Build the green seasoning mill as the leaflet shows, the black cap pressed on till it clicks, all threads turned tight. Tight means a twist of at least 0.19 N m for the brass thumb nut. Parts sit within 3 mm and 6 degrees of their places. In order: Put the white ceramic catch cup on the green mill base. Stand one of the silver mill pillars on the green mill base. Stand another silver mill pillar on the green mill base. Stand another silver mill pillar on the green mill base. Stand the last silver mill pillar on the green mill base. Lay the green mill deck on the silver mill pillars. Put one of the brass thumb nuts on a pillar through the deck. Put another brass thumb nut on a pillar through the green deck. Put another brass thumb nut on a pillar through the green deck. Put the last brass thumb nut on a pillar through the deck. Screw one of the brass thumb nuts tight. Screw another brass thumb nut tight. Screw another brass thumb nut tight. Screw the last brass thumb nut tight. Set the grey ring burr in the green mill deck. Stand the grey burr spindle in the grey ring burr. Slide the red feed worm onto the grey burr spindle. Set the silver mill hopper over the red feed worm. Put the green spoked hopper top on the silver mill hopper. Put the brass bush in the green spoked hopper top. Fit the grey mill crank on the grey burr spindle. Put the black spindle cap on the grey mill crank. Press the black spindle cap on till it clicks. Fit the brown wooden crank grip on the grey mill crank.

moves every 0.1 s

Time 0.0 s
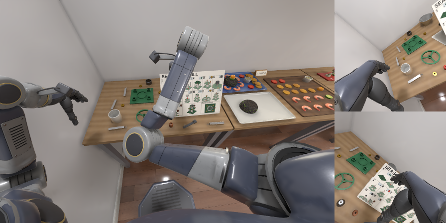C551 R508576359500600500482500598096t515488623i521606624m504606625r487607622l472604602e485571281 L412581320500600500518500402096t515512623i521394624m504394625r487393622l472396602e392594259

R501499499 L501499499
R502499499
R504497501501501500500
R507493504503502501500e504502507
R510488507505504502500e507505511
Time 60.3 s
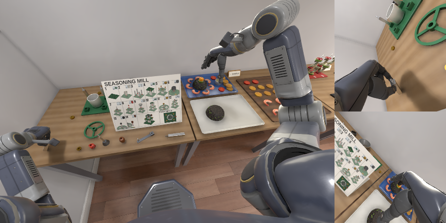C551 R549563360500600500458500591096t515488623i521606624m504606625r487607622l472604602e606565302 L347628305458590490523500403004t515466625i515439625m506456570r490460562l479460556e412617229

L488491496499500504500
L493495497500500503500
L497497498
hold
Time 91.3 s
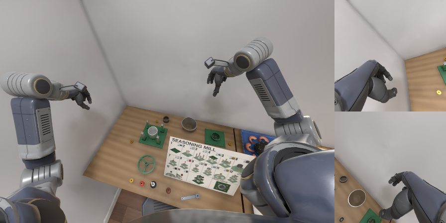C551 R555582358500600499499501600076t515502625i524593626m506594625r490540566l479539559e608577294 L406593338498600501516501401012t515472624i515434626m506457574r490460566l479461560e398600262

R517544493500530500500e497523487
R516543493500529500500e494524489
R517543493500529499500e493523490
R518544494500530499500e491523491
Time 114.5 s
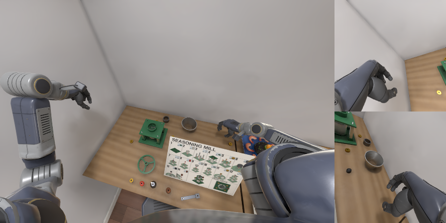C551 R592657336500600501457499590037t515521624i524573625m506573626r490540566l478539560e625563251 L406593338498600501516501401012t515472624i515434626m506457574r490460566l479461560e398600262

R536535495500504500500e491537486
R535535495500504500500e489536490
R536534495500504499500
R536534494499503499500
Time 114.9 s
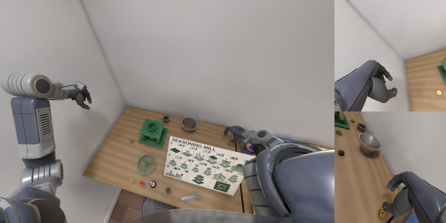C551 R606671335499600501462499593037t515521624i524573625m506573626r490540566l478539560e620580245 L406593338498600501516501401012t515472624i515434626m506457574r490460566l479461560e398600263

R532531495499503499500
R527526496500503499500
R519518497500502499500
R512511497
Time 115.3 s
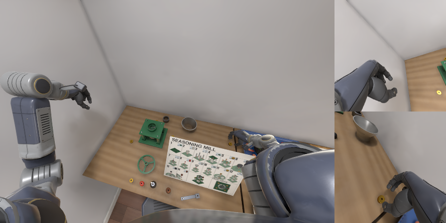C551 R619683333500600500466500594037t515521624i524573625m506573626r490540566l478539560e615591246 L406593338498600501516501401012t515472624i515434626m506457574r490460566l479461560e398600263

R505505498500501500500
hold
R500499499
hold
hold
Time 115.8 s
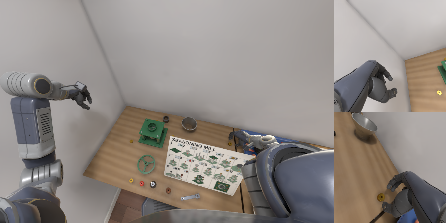C551 R620684333500600500467500594037t515521624i524573625m506573626r490540566l478539560e614592247 L406593338498600501516501401012t515472624i515434626m506457574r490460566l479461560e398600263

R499502499
R498506499
R498511500501500499500e496506505
R498515500
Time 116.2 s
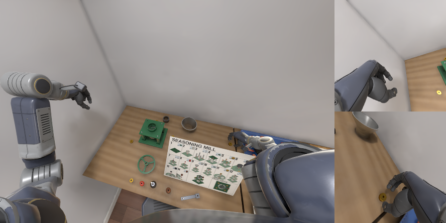C551 R620687333500600500467500594037t515521624i524573625m506573626r490540566l478539560e613594248 L406593338498600501516501401012t515472624i515434626m506457574r490460566l479461560e398600263

R499517499
R499515498
R499509499
R500505499
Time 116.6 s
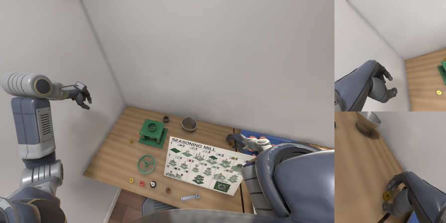C551 R619694333500600500467500594037t515521624i524573625m506573626r490540566l478539560e610599250 L406593338498600501516501401012t515472624i515434626m506457574r490460566l479461560e398600262

hold
hold
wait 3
R499499500
hold
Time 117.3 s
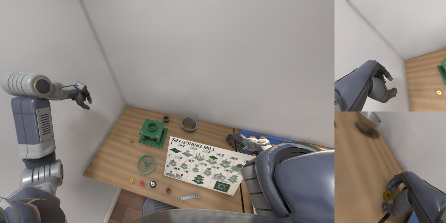C551 R619694333501600500467500594037t515521624i524573625m506573626r490540566l478539560e609599250 L406593338498600501516501401012t515472624i515434626m506457574r490460566l479461560e398600262

R499499500
R499499499
hold
Rt500503500i500497500m500495499
Rt500504500i500496500m500494499
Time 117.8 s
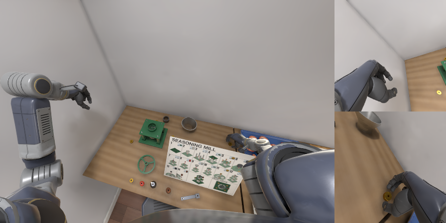C551 R619694333501600500467500594036t515522624i524572625m506572626r490540566l478539560e610599250 L406593338498600501516501401012t515472624i515434626m506457574r490460566l479461560e398600262

hold
Rt500503500i500496500m500496500
Rt500503500i500496500m500496500
Ri500496500m500496500
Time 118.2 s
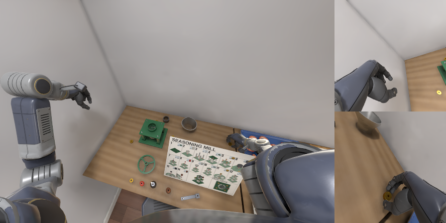C551 R619694333501600500467500594026t515526624i524567625m506566625r490540566l478539560e610599250 L406593338498600501516501401012t515472624i515434626m506457574r490460566l479461560e398600262

Rt500503500i500496500m500496500
Rt500503500i500496500m500496500
Rt500504500i500496500m500496500
Rt500499500i500496500m500501500
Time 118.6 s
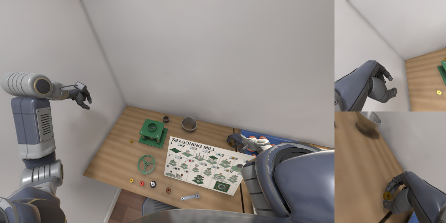C551 R619694334501600500467500594020t515527624i524563625m506562625r490540566l478539560e610599250 L406593338498600501516501401012t515472624i515434626m506457574r490460566l479461560e398600262

Rt500501500i499500500m500499500
Rt500507498i500498499m500497498r500500499l501500499
Rt501513497i499496499m500494498r500500497l501500497
Rt501511497i500496499m500495498
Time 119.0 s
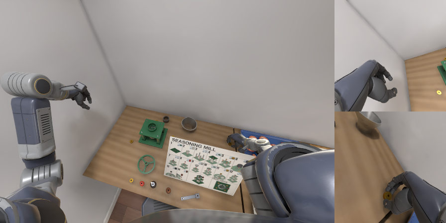C551 R619694333501600500467500594019t515528624i524562625m506562625r490540565l479539559e610599250 L406593338498600501516501401012t515472624i515434626m506457574r490460566l479461560e398600262

Rr500500497l501500497
R499496499i499496498r500500497l501500497
R498491499m499495498r500500497
R493486501500498500500t500510498i499495499r500500497l500500498
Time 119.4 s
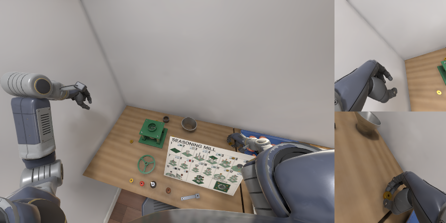C551 R619693333501600500467500594018t516529624i523562625m506562625r490540561l479539555e610598249 L406593338498600501516501401012t515472624i515434626m506457574r490460566l479461560e398600262

R485483502500496500500r500500497l500500498e509487498
R475483504500493500500e510486500
R466484506500490500500r500501497l500501498e509488503
R458486508500489501500e508489508
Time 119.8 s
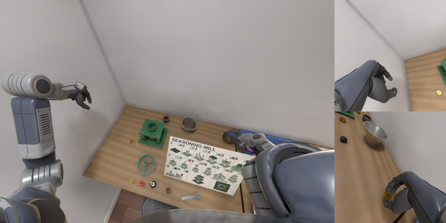C551 R609686336501600500457500590018t515529624i524562626m506562625r490540558l479539553e614593249 L406593338498600501516501401012t515472624i515434626m506457574r490460566l479461560e398600263

R454487508500488501500
R453488508500487500500r499501499l500501499
R453488508500487500500
R453488508500487500500e504490524
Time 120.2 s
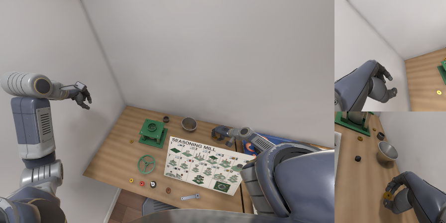C551 R586680340500600500439500579018t515529624i524562626m506562625r490541557l478541552e617589255 L406593338498600501516501401012t515472624i515434626m506457574r490460566l479461560e398600262

R454488508500487500500i499495498r500502499l500501499e503489528
R454488509500487501500e500493529
R453488509500487501500e498494530
R453487509501487500500e496494532
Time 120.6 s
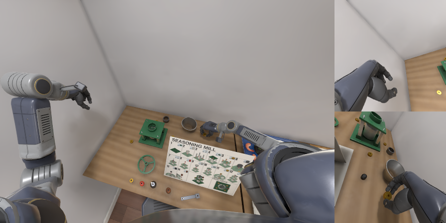C551 R565675344500600500424500565018t515529624i523562625m506562625r490543556l478542551e617585268 L406593338498600501516501401012t515472624i515434626m506457574r490460566l479461560e398600262

R454488508501487500500e494493533
R454488508500487500500e490496534
R454488508500488500500e487497535
R453488508500488501500e484498535
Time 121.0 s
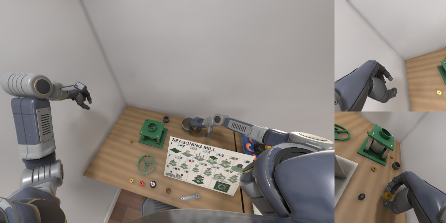C551 R545670347500600500413500550018t515529624i523562625m506562625r490543556l478542551e613582282 L406593338498600501516501401012t515472624i515434626m506457574r490460566l479461560e399600262

R453487509500487501500
R454488509501487500500
R454488508501487500500
R454488508500487500500e473499533
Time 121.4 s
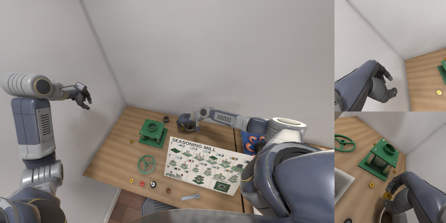C551 R524665351500600500405500531018t515529624i523562625m506562625r490543556l478542551e604582296 L406593338498600501516501401012t515472624i515434626m506457574r490460566l479461560e399600262

R454488508500488500500e470498533
R454488509501488501500e467499530
R454488508500487501500
R456489508500487500500
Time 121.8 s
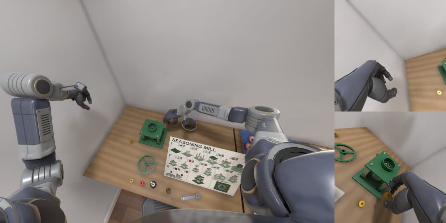C552 R504661355500600500401500512018t515529624i523562625m506562625r490543556l478542551e590581309 L406593338498600501516501401012t515472624i515434626m506457574r490460566l479461560e399600262

R459491507501489500500t501512497m500494498
R467496505501491500500t501513496i499494498
R476500503500493500500t501514496i499493498
R487503502500496501500m500493498
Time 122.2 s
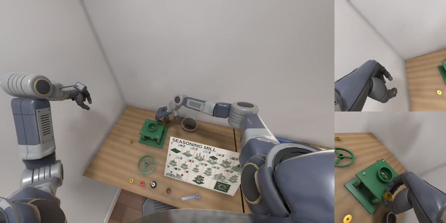C552 R491660357500600500400500499018t515529624i523562625m506562625r490543556l478542551e576583316 L406593338498600501516501401012t515472624i515434626m506457574r490460566l479461560e399600262

R495504501
R500503499t500509498i500495499m500495498e495499503
Re498497503
hold
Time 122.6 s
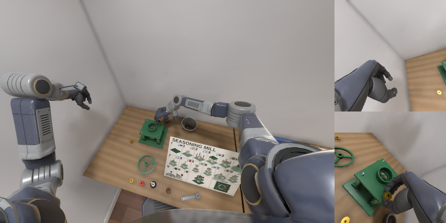C552 R490661358499600500400499499018t515529624i524562625m506562625r490543556l478542551e574583317 L406593338498600501516501401012t515472624i515434626m506457574r490460566l479461560e399600262

hold
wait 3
R501499498
hold
hold
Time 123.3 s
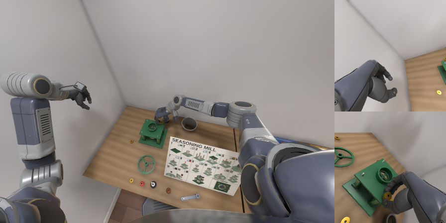C552 R490661358499600500400499499018t515529624i524562625m506562625r490543556l478542551e574583317 L406593338498600501516501401012t515472624i515434626m506457574r490460566l479461560e399600262

hold
R501499499500499499500
R502499498
R502500498
R502502498
